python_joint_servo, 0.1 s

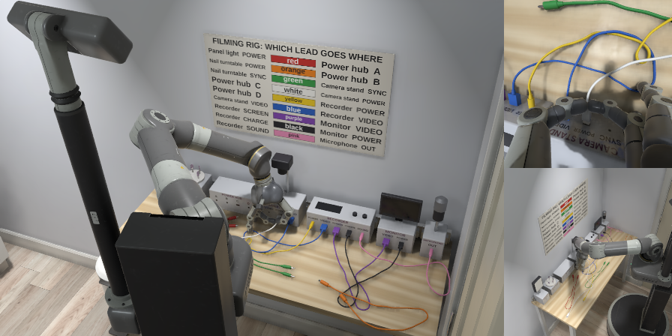R joints -38 79 -56 100 -96 -55 66, 577 -101 44, -7 -22 -97, 16 96 -23, 0, tips 0 -12 158, 30 94 176, 0 8 160, -30 95 176. Torso joints 857. Base. Camera -809 -318 1312, 79 17 -59, 16 -99 -6
arm.servo_j([-0.657, 1.380, -0.979, 1.741, -1.669, -0.966, 1.158])
arm.gripper.move(0.000)
arm.move_thumb(0.000, -0.012, 0.158)
arm.move_index(0.030, 0.094, 0.176)
arm.move_middle(0.000, 0.008, 0.160)
arm.move_ring(-0.030, 0.095, 0.176)
torso.move(0.857)
base.move(0.000, 0.000, 0.000)

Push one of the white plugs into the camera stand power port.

arm.servo_j([-0.654, 1.383, -0.978, 1.733, -1.668, -0.966, 1.159])
arm.move_thumb(0.000, -0.004, 0.153)
arm.move_index(0.030, 0.095, 0.176)
arm.move_middle(0.000, -0.006, 0.151)
